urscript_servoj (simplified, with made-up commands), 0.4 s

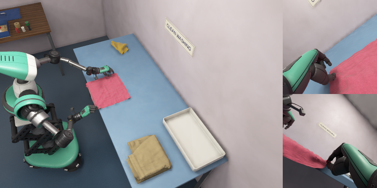R joints 57 53 -106 114 -66 -86 121, 492 -156 811, 91 0 -42, 42 0 91, 0, tips 13 43 122, 17 51 123, 6 45 63, -10 43 56, -22 42 51. L joints 80 35 -89 78 1 -44 89, 739 145 847, 54 0 -84, -84 0 -54, 14, tips 15 -26 125, 15 -67 125, 6 -44 75, -10 -40 66, -21 -39 59. Torso joints 207. Base. Camera 356 -1274 2320, 28 57 -77, 91 -42 2
right: servoj([0.9971, 0.9244, -1.8480, 1.9869, -1.1488, -1.5061, 2.1196])
right: rq_move(255)
right: set_thumb([0.013, 0.043, 0.122])
right: set_index([0.017, 0.051, 0.123])
right: set_middle([0.006, 0.045, 0.063])
right: set_ring([-0.010, 0.043, 0.056])
right: set_little([-0.022, 0.042, 0.051])
left: servoj([1.4019, 0.6089, -1.5605, 1.3681, 0.0216, -0.7624, 1.5491])
left: rq_move(217)
left: set_thumb([0.015, -0.026, 0.125])
left: set_index([0.015, -0.067, 0.125])
left: set_middle([0.006, -0.044, 0.075])
left: set_ring([-0.010, -0.040, 0.066])
left: set_little([-0.021, -0.039, 0.059])
set_torso([0.207])
set_base([0.000, 0.000, 0.0000])

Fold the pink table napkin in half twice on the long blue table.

right: servoj([0.9958, 0.9224, -1.8483, 1.9830, -1.1490, -1.5061, 2.1222])
right: set_thumb([0.019, 0.069, 0.108])
right: set_index([0.022, 0.025, 0.108])
right: set_ring([-0.011, 0.042, 0.056])
left: servoj([1.4216, 0.5109, -1.5712, 1.1199, 0.0423, -0.6126, 1.5398])
left: rq_move(215)
left: set_index([0.015, -0.068, 0.126])
left: set_middle([0.006, -0.043, 0.074])
left: set_little([-0.021, -0.039, 0.060])
set_base([0.000, 0.000, -0.0001])
